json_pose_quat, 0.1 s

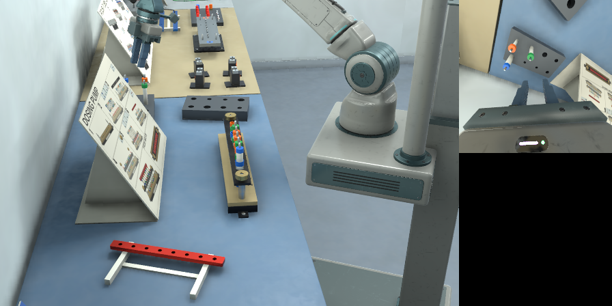R 745 -15 183, 19 25 -95, -85 53 -3, 30. Base. Camera -135 1564 844, 31 -82 -48, -94 -35 -1
{"arm": {"position": [0.745, -0.015, 0.183], "rotation": [0.146, -0.482, 0.862, 0.062], "gripper": 0.030}, "base": [0.000, 0.000, 0.000]}

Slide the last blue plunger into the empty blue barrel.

{"arm": {"position": [0.793, -0.040, 0.172], "rotation": [0.162, -0.430, 0.886, 0.064]}}
